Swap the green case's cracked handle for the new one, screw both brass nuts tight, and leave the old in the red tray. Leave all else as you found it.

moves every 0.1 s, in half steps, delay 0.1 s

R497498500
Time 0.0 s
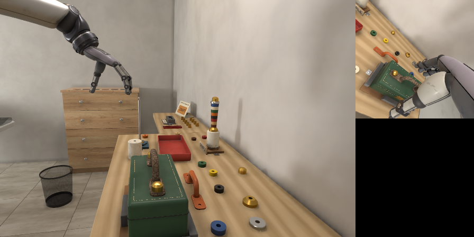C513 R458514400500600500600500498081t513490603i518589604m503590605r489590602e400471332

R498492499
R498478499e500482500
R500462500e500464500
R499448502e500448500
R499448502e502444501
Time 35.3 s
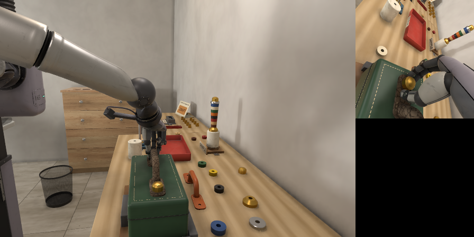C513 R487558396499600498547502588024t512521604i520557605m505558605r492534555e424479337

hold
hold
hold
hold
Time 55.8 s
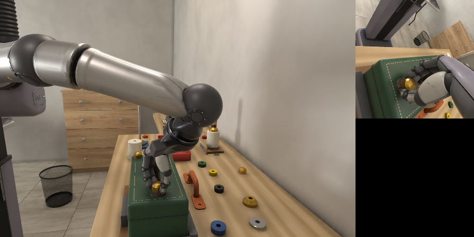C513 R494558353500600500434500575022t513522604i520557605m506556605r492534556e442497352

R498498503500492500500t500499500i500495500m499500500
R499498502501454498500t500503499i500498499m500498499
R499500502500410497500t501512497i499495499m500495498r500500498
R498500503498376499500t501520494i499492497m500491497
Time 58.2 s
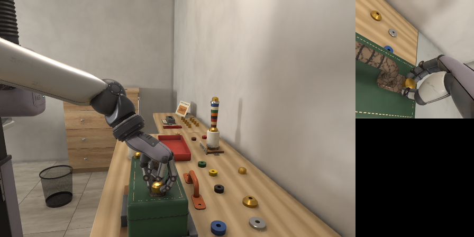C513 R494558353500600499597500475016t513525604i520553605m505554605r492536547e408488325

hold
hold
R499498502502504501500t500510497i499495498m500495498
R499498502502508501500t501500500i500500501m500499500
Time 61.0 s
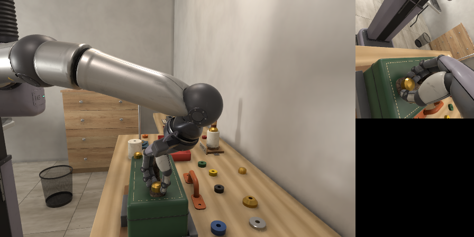C513 R494558353500600500433500574024t512520605i520557605m505558605r492534555e442497352

R499498502500502500500
hold
hold
hold
R497498500t500505500i500494500m500495500
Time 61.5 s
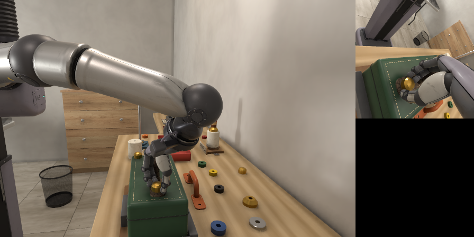C513 R494558353500600500434500575024t513520605i520557605m505558605r492534555e442497352

hold
R496498499t500501500i500494500m500495500
Ri499499500
Rt501510497i499495498m500497498
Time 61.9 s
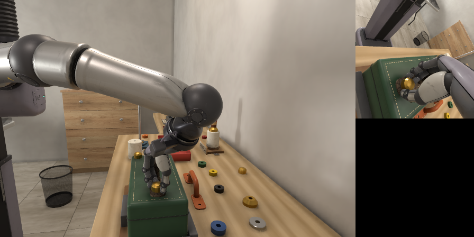C513 R494558353500600500434500575020t512521605i520554606m505553606r492534555e442497352

R497498500500492500500t502519495i498491497m500494497r500500498
R497498500498454499500t503524492i498488496m500491496
R497498500498410499500r500500497
R496498502498374499500i498487496m500490496
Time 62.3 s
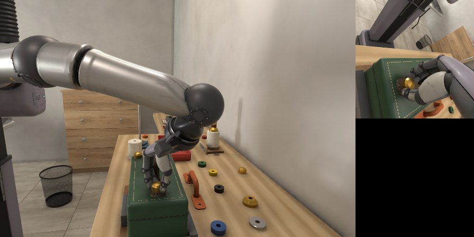C513 R494558353500600500420500560016t512524604i520553606m505553605r492534553e444498355

R496498502500358500500t503521493r500500498
R497498500500354500500r500500498
R497498500499352502500
R500498500499352502500t503522492m500492496r500500498
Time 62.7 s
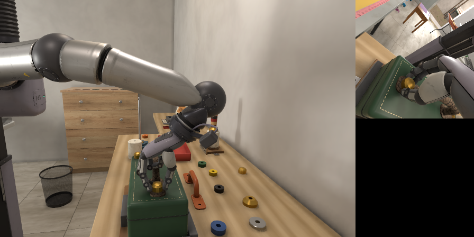C513 R493558353500600500401500485016t512524605i520553606m505552605r492534551e446493360

R500498500500352500500
R500498500500352500500r500501498
R499498502500352500500
R499498502500352500500
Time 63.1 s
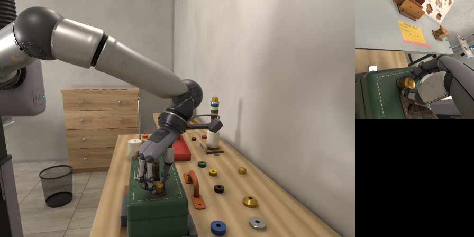C513 R493558352500600500445500417016t512524604i520553606m506553605r492534548e441483354

R499498502500352500500
R499498502500352500500r500501499
R499498502500352500500
R499498502501352498500
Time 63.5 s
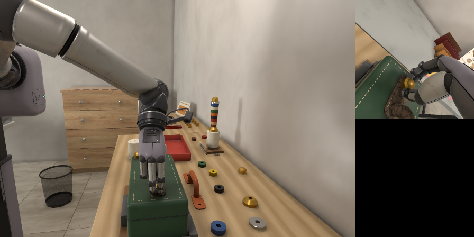C513 R493558352499600500524500403016t512523605i520553606m506552604r492535548e429478342

R499498504501352498500
R499498504501352498500
R499498504500360497500e396564425
R498498506500398497500
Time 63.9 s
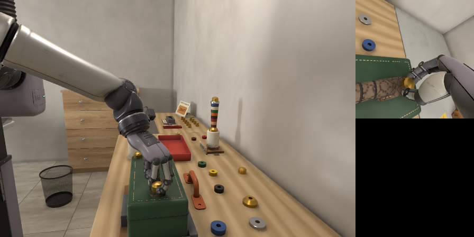C513 R493558352499600501587501451016t513524604i520553606m506552605r492536547e412484328

R498498506500442497500
hold
hold
hold
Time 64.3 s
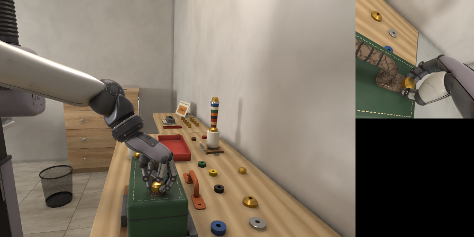C513 R493558352500600500597500476016t512524604i520554606m506553605r492536547e407488325

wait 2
R499498502500506500500t502511497i499493498m499495498
R499498502502508501500t499500500i500499500m500499500
R499498502502514501500t500499500i500501500m500501500
R499498502502526501500t500498500i500503500m501503500
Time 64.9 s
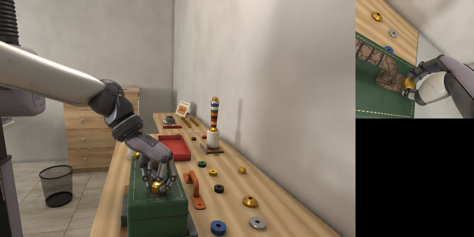C513 R493558353500600500597500474019t511523604i520555606m505554605r492536547e408488325

R499498502502562501500t501497500i500503500m500503500
R500498500499598502500
R500500500499626502500t500499500
R502500501498640499500
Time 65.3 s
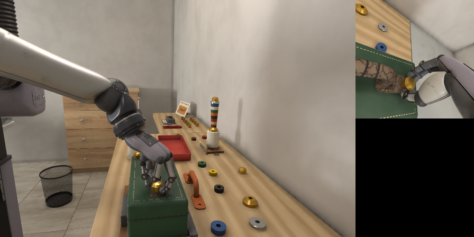C513 R493558352499600501581501442025t512520604i520558606m505558605r492536547e417480332

R500500503498644499500i500501500r500499503
R499498504498644499500t501500500i500501499r500499504
R498498506498644499500t501501500r500499504
R498498506500644500500r500499503
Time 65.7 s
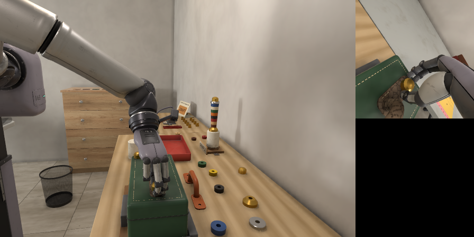C513 R493558352500600500515500401025t512520605i520558606m505558605r492534550e432477346

R498498506500644500500
R499498504500644500500t501502500r500500501
R499498504499644502500t501501500
R498498503500644500500
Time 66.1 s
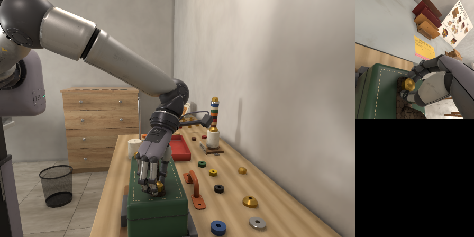C513 R494558352500600500439500421025t512521605i520559605m505558605r492534553e442484356

R498498503502644501500
R498498503500644500500i500499500r500500501
R499498502500644500500r500500502
R499498502500644500500
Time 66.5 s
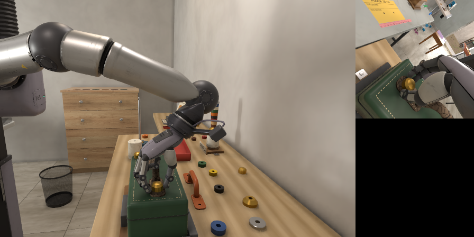C513 R494558353500600500400500490024t513521605i520558605m505558605r492534553e446495361

R497496500500644500500
R496496499502636501500r500500501
R497496500502598501500
R497496500502556501500
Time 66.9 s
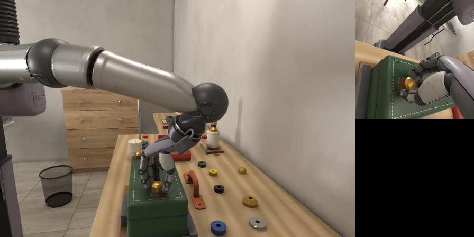C513 R494558353500600500423500563024t513521605i520558605m505558605r492534555e443498354

hold
hold
hold
hold
